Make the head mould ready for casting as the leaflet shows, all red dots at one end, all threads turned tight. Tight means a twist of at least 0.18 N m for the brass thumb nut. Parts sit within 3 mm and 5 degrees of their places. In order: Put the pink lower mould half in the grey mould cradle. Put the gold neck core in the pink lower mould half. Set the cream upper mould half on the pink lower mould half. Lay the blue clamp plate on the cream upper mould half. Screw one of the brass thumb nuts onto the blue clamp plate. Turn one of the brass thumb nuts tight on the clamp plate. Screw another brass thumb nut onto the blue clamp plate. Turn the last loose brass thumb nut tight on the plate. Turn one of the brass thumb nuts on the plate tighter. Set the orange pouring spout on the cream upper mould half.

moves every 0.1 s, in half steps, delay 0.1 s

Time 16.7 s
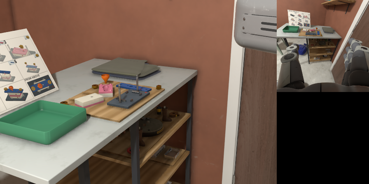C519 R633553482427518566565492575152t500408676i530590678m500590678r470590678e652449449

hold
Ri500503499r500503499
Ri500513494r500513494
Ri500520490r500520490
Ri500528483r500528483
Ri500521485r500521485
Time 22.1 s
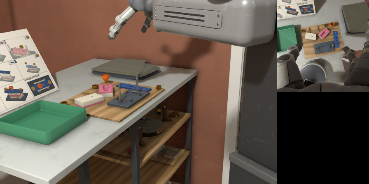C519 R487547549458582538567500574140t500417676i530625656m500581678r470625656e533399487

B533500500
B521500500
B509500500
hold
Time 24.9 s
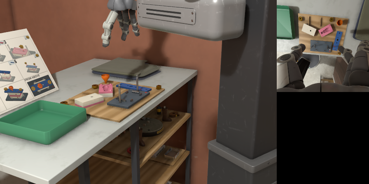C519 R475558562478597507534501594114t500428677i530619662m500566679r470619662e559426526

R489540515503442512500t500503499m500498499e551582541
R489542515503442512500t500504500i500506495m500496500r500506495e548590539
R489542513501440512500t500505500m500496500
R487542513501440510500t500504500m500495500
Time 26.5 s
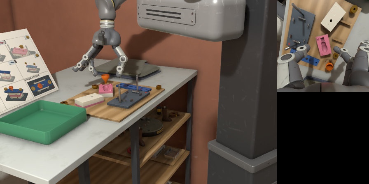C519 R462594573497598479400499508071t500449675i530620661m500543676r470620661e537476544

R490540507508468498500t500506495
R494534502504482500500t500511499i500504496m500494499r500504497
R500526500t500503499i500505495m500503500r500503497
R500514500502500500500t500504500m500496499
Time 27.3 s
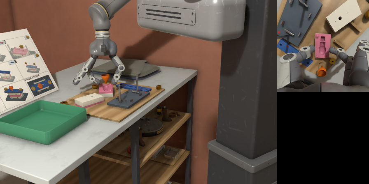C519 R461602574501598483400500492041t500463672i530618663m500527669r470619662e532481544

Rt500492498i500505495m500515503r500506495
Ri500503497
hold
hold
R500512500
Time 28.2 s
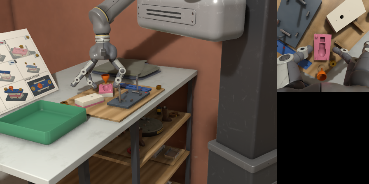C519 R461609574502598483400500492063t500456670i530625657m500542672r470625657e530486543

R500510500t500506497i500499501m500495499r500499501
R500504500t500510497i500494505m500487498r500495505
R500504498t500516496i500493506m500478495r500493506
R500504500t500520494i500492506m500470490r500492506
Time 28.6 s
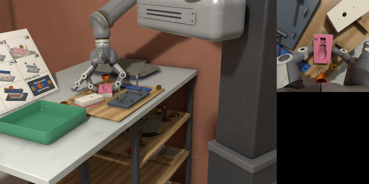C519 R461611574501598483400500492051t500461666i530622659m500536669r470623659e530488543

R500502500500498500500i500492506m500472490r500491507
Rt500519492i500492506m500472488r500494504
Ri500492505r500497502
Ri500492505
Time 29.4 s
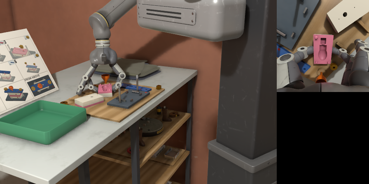C519 R461611574501598483400500492049t500462665i530602673m500535668r470608671e530488543

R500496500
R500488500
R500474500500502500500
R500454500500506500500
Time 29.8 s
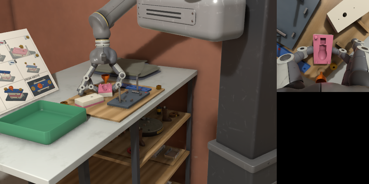C519 R461610574501598483400500492049t500462665i530597676m500535668r470608670e530486543

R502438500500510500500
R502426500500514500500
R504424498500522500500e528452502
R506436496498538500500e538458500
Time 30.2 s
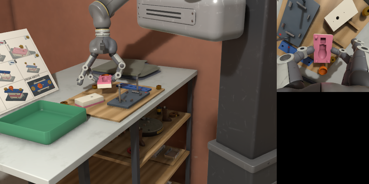C519 R461596574500599483400500501045t500463665i530597676m500531667r470608670e535474544

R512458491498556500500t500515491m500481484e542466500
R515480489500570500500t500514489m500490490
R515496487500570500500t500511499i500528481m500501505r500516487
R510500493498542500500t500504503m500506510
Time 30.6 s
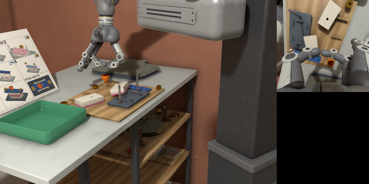C519 R463588572492599485410500544000t500484654i530598675m500504650r470609670e544468543

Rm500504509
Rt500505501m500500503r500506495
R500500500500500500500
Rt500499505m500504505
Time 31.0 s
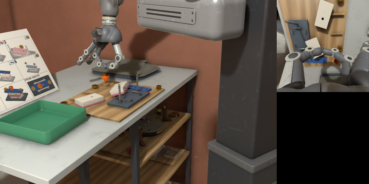C519 R464588571491598485416500554000t500488658i530624657m500508660r470625657e545467543

Rt500473519m500530519
Rt500446522m500553522
Rt500430513m500569512
Rt500444501m500553499
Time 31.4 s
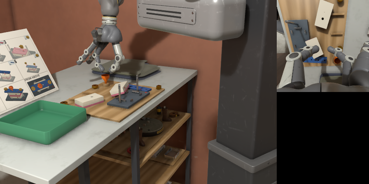C519 R464588571491598485416500555069t500455680i530625657m500548683r470625657e545467543

hold
Rt500486496m500513496
Rt500492497
Rt500498498m500499499
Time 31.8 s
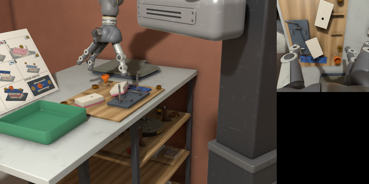C519 R464588571491598485416500555152t500412678i530625657m500589679r470625657e545467543

R502500498502496498500t500501500i500499500m500493502r500499501
R504502496502494496500t500500499i500500499m500498500r500499500
R504504494502492494500t500502500i500500499m500496501
R504504496502490494500t500510503i500496504m500483504r500497502
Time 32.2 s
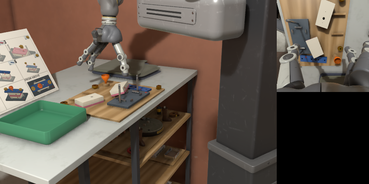C519 R465589571493599486415501552151t500411677i530623657m500586679r470623659e544467543

R504502496502490494500t500503499i500501500m500498499r500504497
R506502496502492494500t500502499m500501498
R506504494502492494500t500500498m500504497
R506504494502492494500t500502499m500499499
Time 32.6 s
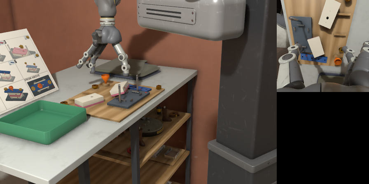C519 R466589570498599487411505546141t500416677i530625657m500581679r470621660e541465543

R504504494502490494500t500504499m500497499
R506502494502490494500t500505499m500496499
R506502494502492494500m500496500
R504504496502492496500t500506500m500495500
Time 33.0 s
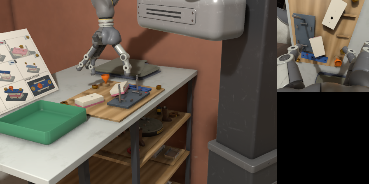C519 R467590568504599488409508540132t500421676i530625657m500576678r470623659e538464543

R504504496502492496500t500503500m500495500
R506502496502492494500t500505500m500495500
R506502496502490494500t500507500m500495500
R504504494502490494500t500505500m500495500
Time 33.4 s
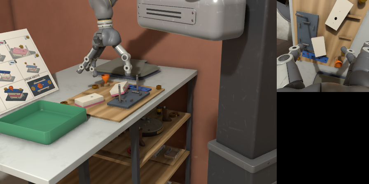C519 R468591567508599490407511534122t500426676i530625657m500571678r470623659e535463542

R504504494502492494500t500507500m500495500
R504502496502492494500t500504500m500495500
R506502496502492494500t500507500m500495500
R506504494504492494500t500504500m500495500
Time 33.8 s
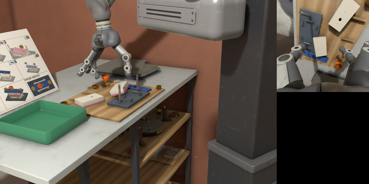C519 R469591566513599492405515528110t500432676i530625657m500565678r470623659e532463542

R506504494504492494500t500507500m500495500
R504504494502492496500t500504500m500495500
R504506496500492496500t500507500m500495500
R504506496502492496500t500504500m500495500
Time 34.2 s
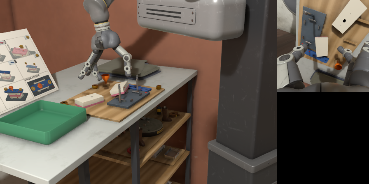C519 R471593565517598495404518522098t500438676i530625657m500559678r470623659e530462541

R504508496502494496500t500507500m500495500
R502508498502496496500t500504500m500495500e496508500
R502510498500496498500t500507500m500495500
R502512498500496498500t500508500m500495500
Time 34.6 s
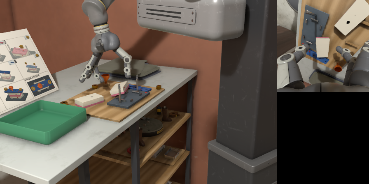C519 R471594565520598496404521518087t500444676i530625657m500553678r470623659e528463541

R502514498t500504500m500495500
R500516498t500504500m500495500
R500516500t500505500m500495500
R500514500m500495500
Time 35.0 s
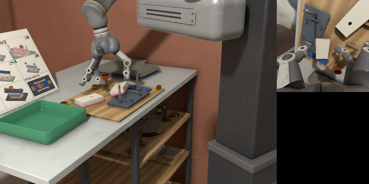C519 R472598564521598497404522517075t500449676i530625657m500548678r470623659e527466541

R500510500t500505500m500496500
Rt500506499i500498501m500490499r500500499
Rt500502500i500500499m500499500r500502498
Ri500501499r500504496
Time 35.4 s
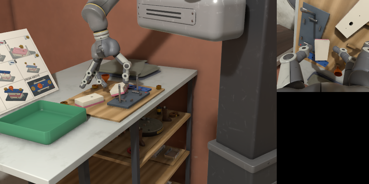C519 R472599564521598497404521517062t500455676i530623658m500540678r470621660e527466542

Rr500503497
Rr500505496
Rr500503497
hold
Rr500504496
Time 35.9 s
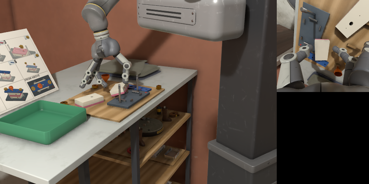C519 R472599564521598497404521517065t500455676i530625657m500543678r470621660e527466542

R502510500
R504522500500502500500
R506528500
R506526500
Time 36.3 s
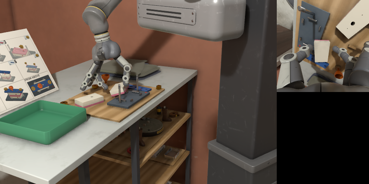C519 R472603564521598496404522518065t500455676i530625657m500543678r470621660e526469542

R508526498
R508522498
R504512500
R502504502
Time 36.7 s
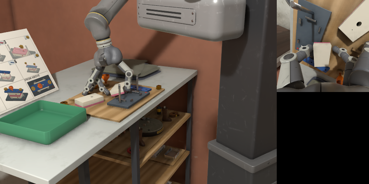C519 R474608564521598496404521518065t500455676i530625657m500543678r470621660e526472542

hold
Rt500503500m500497500r500504497
Rt500505500m500495500
Rt500505500
Rt500505500m500495500
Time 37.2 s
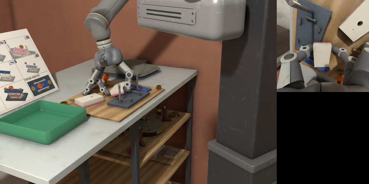C519 R474608564521598496404521518059t500457676i530625657m500540678r470624658e526472542

Rt500501500m500495500
Rm500495500
Rt500503499i500499501m500497499r500499500
Rt500507499i500495504m500494499r500495504
Rt500509498i500493506m500491498r500493506
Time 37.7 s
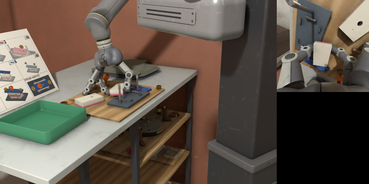C519 R474608564521598497404521518054t500459676i530624657m500536678r470623658e526472542

Ri500493506r500492506
Ri500492506m500489498r500492506
Rt500507499i500492506r500492506
Ri500492506r500492505
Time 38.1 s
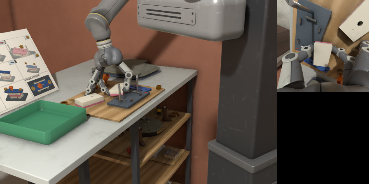C519 R474608564521598497404521518052t500461675i530615665m500536678r470614665e526472542

Ri500492505r500492505
R500494500i500492505r500492505
R500486500500498500500i500492505r500492505
R496478500500494508500i500492505r500492505e524484503
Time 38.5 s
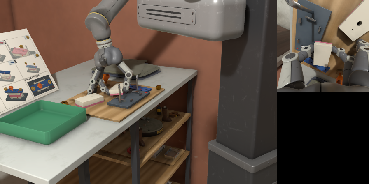C519 R474607564521598497404521517052t500461676i530607670m500536678r470606671e527471542

R490472501501488516500i500493504r500491504e542478504
R486470501503482520500e546478503
R482470497503476518500e536474500
R480468495501474514500e524476499
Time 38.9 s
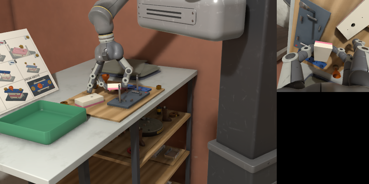C519 R471601564509600500401509507052t500461676i530599675m500536678r470596675e536466543

R480470493498472508500e514480497
R480470493498470506500e506484498
R479472491498472506500e506486498
R481474491500474506500e506486498
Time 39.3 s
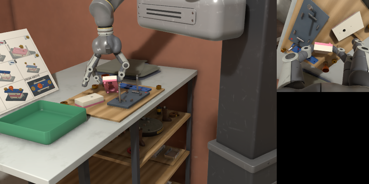C519 R466595563503600500401503485052t500461676i530599675m500536678r470595676e538462542

R486478493500478504500
R490486497500486502500
R496494498
hold
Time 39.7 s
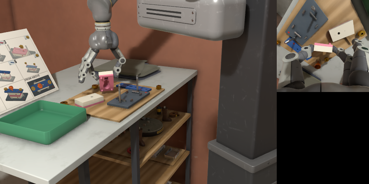C519 R463591562500600501404500471052t500461676i530599675m500536678r470595675e538460542

hold
hold
R500500500488502497500
R500502498476502493500
R500504500469500492500
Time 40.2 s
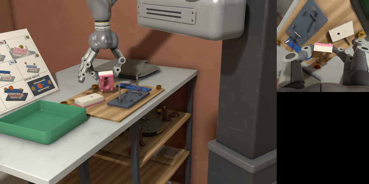C519 R464591561502600494404500472052t500461676i530599675m500536678r470595675e537463542

R500504498467500490500
R500504496471500492500
R500506496478500493500
R500508498486500495500
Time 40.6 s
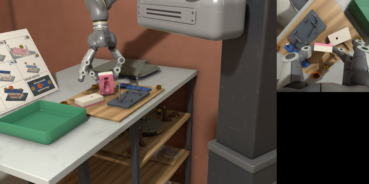C519 R464592560508596472404500472052t500461676i530599675m500536678r470595675e532472543

R500510500494500498500
R498510508
R497506514500500500500
R493504518
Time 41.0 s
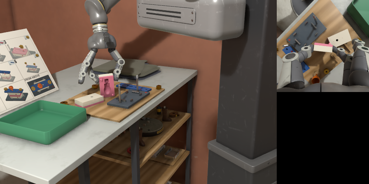C519 R464594561509594468404500472051t500461676i530599675m500536678r470595675e529475543

R491504523
R492504527502500500500
R492504529504500500500e488516499
R492504531508500502500
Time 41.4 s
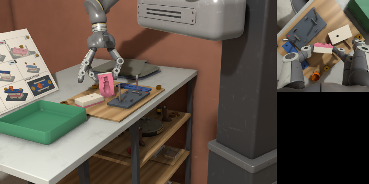C519 R462594566509594468404500472051t500461676i530599675m500536678r470595675e526478543

R490506531510500503500
R490510531512500503500
R490514531514500503500
R492518529516500505500
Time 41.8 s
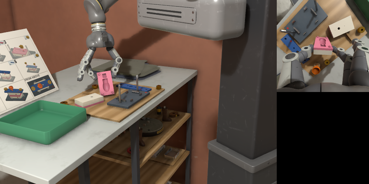C519 R460595573508596475404500472051t500461676i530599675m500535678r470595675e525479542

R491520525516500505500
R491522521516500505500
R491524519518500505500
R495526516518500507500
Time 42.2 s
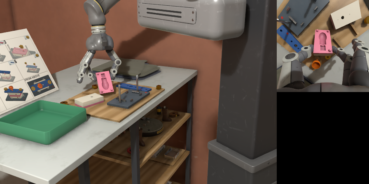C519 R458599579504599486404500472051t500461676i530599675m500535678r470595675e525479542

R499526514516500505500
R499526510514500505500
R496526506512500503500e508510502
R500522502508500502500
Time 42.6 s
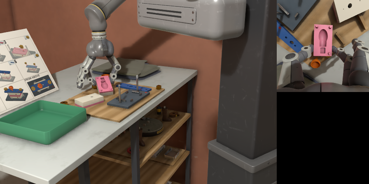C519 R457605582501600497404500472051t500461676i530599675m500535678r470595675e527480543

R500518500504500502500
R500518500
R500516500
R500508500502500500500
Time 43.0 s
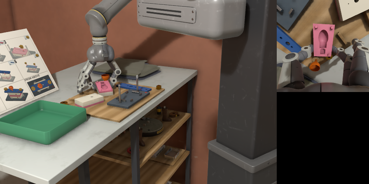C519 R457610582500600500404500472051t500461676i530599675m500536678r470595675e527483543

hold
hold
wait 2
Rt500504500m500495499
Rt500499500m500499500
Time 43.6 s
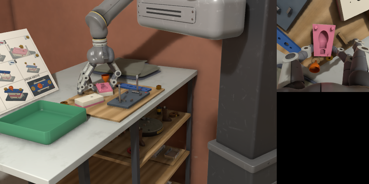C519 R457610582500600500404500472051t500461676i530599675m500536678r470595675e527483543

Rt500499500m500501500
Rt500497500m500503500
hold
Ri500502499m500502500r500502499
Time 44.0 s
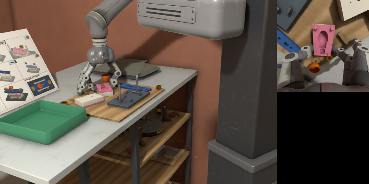C519 R457610582500600500404500472057t500458676i530599675m500538678r470595675e527483543

Rt500497500i500509494m500504500r500511495
R500498500i500515491r500516491
R500488500i500519487r500516490
R500474498498500500500i500515489r500515490
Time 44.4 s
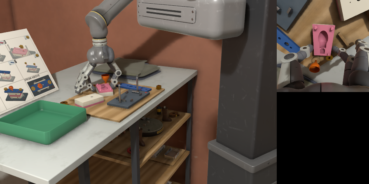C519 R457609582500600500404500472062t500456676i530613666m500542678r470610668e527482543

R502458492492500498500i500510492r500511492
R505444482482500495500i500506495r500508494
R507450478478500493500r500506495
R505474480480500493500i500501499r500505496
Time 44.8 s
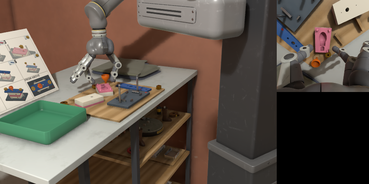C519 R458599579503599490404500472063t500456676i530624658m500542678r470621659e527476543

R503500486486500495500i500501499
R502514494
R502514498
hold
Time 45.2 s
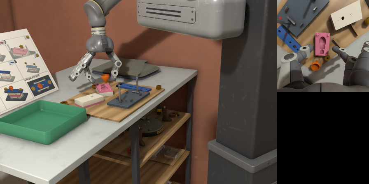C519 R459600577505599484404500472063t500456676i530625657m500542678r470625657e525479542

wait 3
R500500500
hold
hold
R500512500
R500524500
R500530498
